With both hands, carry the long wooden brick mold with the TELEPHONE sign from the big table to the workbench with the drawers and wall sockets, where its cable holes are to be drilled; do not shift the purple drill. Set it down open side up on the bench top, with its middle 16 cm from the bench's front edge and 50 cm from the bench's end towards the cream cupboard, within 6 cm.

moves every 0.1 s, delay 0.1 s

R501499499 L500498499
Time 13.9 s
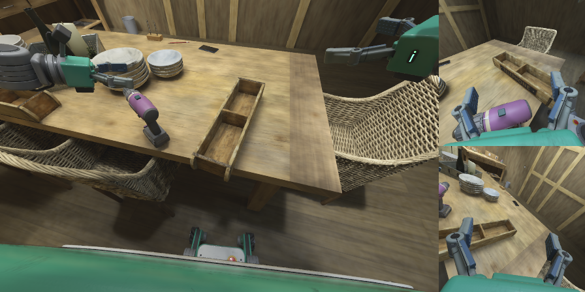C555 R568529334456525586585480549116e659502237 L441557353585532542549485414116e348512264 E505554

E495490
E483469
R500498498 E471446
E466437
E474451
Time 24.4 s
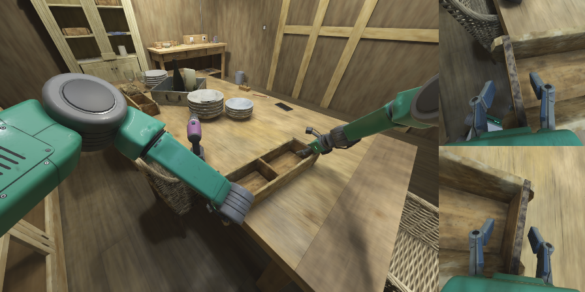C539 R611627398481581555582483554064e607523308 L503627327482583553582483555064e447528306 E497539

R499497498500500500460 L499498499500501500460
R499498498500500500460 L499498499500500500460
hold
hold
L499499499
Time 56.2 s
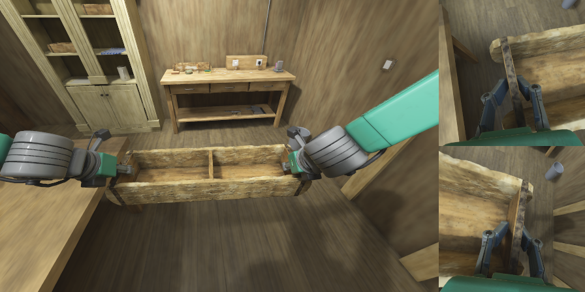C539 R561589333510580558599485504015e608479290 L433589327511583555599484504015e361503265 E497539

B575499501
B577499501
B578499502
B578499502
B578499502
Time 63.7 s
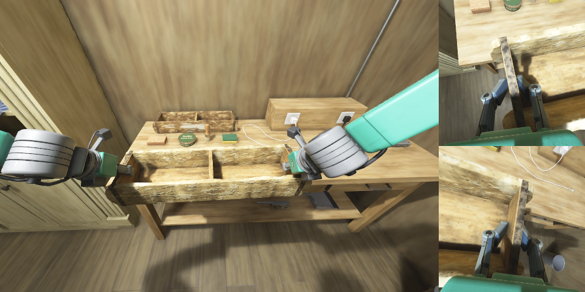C540 R561589333510581558599485504015e608479285 L433589326510584554599486504015e362502262 E497539

B555504502
L501495496501498498500 B551503502
B546502502
L501495497501499499500 B542502501
L501494497501499499500 B537502501
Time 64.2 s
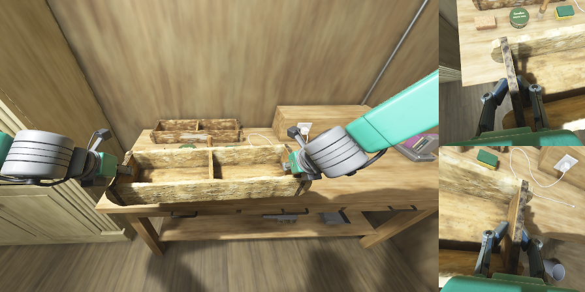C540 R561589333510580559599485504015e608479287 L433589326510583554599485504015e361502263 E497539

B532502501
L501495497 B527502501
B522502501
B516501500
B510501500
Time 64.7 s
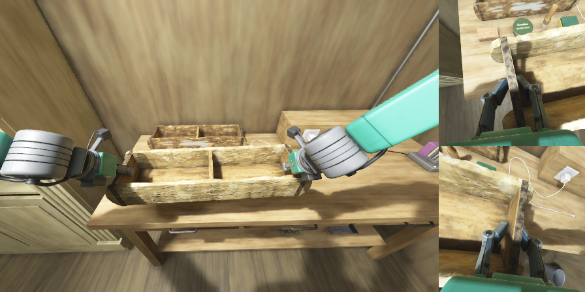C540 R561589333510580559599485504015e608479286 L433589326511583554599485504015e361503262 E497539

hold
hold
L501495496502499499500
hold
hold
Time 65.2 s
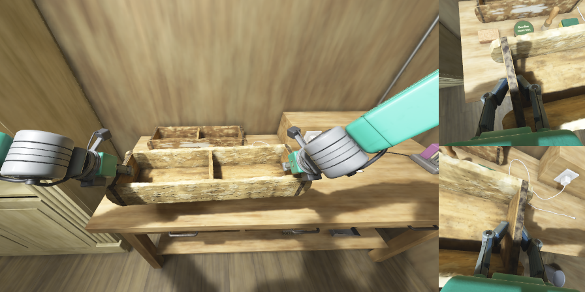C539 R561588333510580559599485504015e608479286 L433589326511583555599485504015e361503262 E497539

hold
hold
hold
R502498504 L502497504
R503500513 L503499513
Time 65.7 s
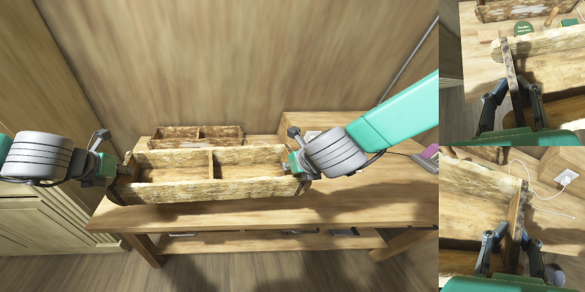C539 R561589333510580559599485504015e608479286 L433589327511583555599485504015e361503262 E497539

R503505521 L503504523500499499500
R504510524500500499500 L504509527
R503517524 L504515528500500499500
R503522522500500499500 L503521526
R502528518500500499500 L503527523500500499500
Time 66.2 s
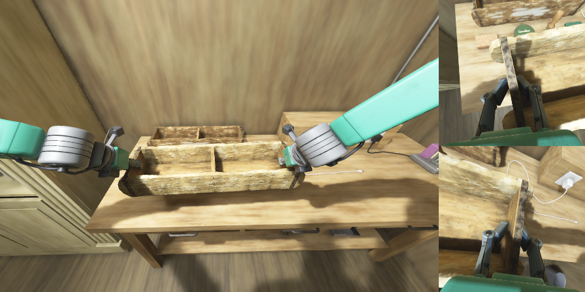C539 R563596346511581558599485503015e605487293 L434596340511583554599485503015e368506273 E497539

R502531514 L502530519
R501534510500500499500 L502533514500500499500
R500535506 L501534510
R500536503 L501535507
R499537501500499500500e491535517 L501535505500499499500
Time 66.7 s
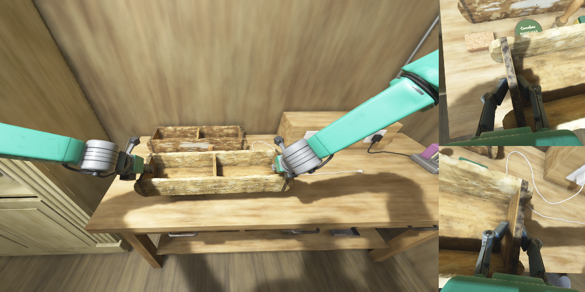C540 R563617354513581557599484501015e603504303 L434618351512584553599485501015e373519283 E497539

R499534500e491532514 L501532502
R499529498500499499500e490530512 L500528499
R499522497e492525509 L500521497
R499516496e495519506 L500515497
R499511497e496513504 L500509498
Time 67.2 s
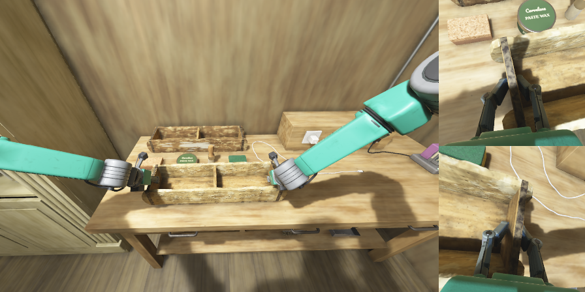C540 R563633354513581557599484500015e600518308 L434633352513584553599485501015e375531287 E497539

R499507497e494511504 L501506497
R499503497e494507503 L501502497
R499502497e495505502 L500504497
Re495505502
hold
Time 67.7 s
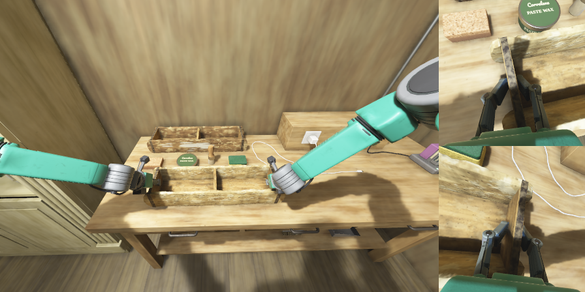C539 R563636356513581557599484500015e600521310 L434636353512583554599485501015e376533288 E497539

hold
hold
R499504497499500501540 L501506498499501500540
R499503497 L500506497
hold
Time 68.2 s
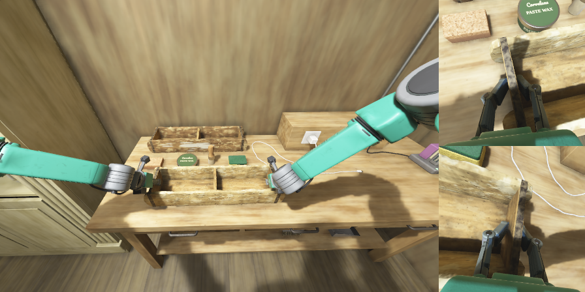C539 R563636356512581557599486499015e600521311 L434636353513584553599486499018e376533289 E497539

R499502496 L500505497
L500500498
R500497497 L500497496
hold
R501496497 L500496497
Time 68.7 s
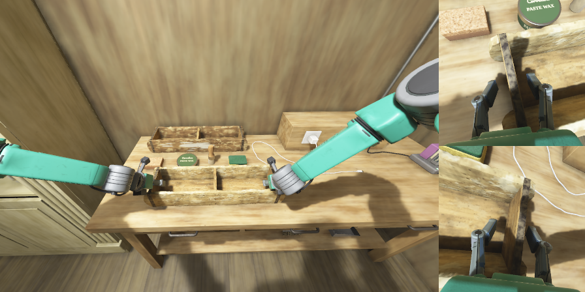C539 R563637355512581557599485500056e600521310 L434637352513584553599485500056e376534288 E497539

R501492497 L500492497
R500485496 L499485496
R499474492 L499474492
R498465487e500471492 L498464488
R497458481 L497457482
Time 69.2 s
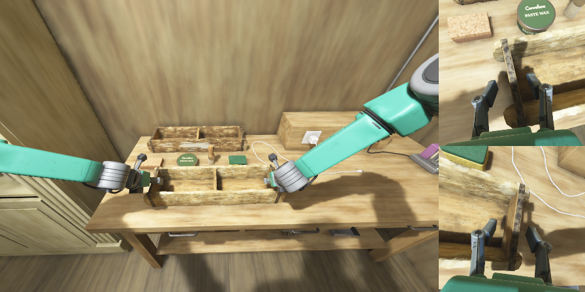C539 R562625351512581557599485500056e601512307 L433625348513584553599485500056e373526285 E497539

R496456476 L495456478
R495460474 L495460476
R495467475 L495467476
R496476479 L496476480
R497483484 L497483485
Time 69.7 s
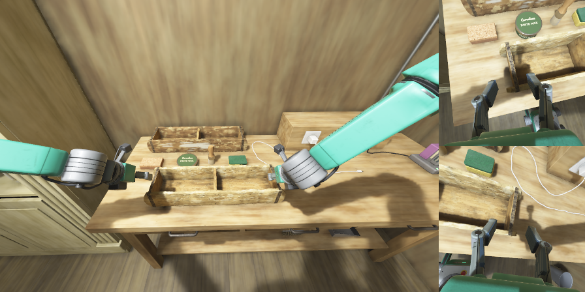C539 R559609340512581557599485500056e604497301 L431609338513584553599485500056e365514274 E497539

R499491491 L499490492
hold
L501499499
hold
R501499498
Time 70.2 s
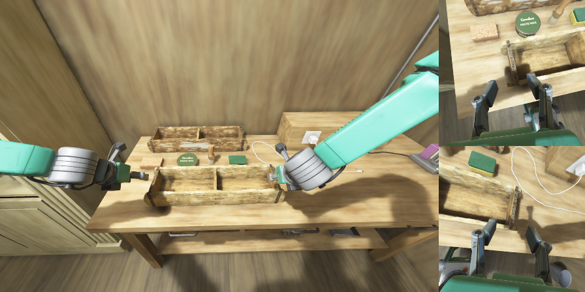C539 R559607338512582557599485500056e604495299 L430607336513584553599485500056e364513272 E497539

hold
L502498498
L503498498
hold
L502498499
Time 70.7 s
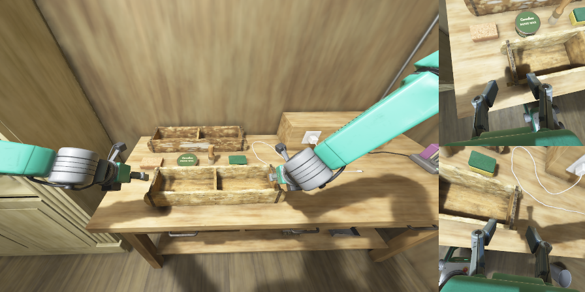C539 R559607338512582557599485500056e604495299 L431607336513584553599485500056e364513272 E497539

hold
hold
hold
hold
hold
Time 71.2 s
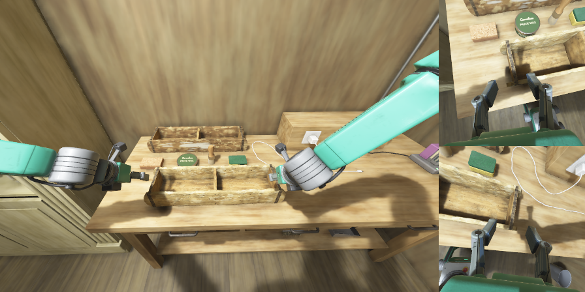C539 R559607338512582557599485500056e604495299 L431607336513584553599485500056e364513272 E497539

hold
hold
hold
hold
hold
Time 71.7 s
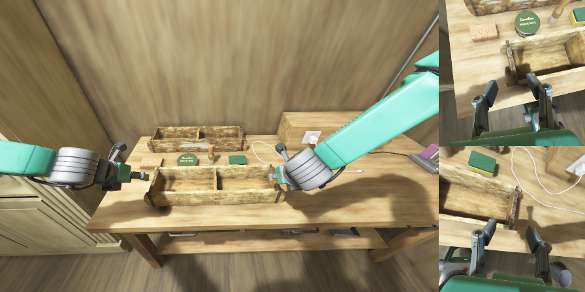C539 R559607338512582557599485500056e603495299 L431607336513584553599485500056e364513272 E497539

done
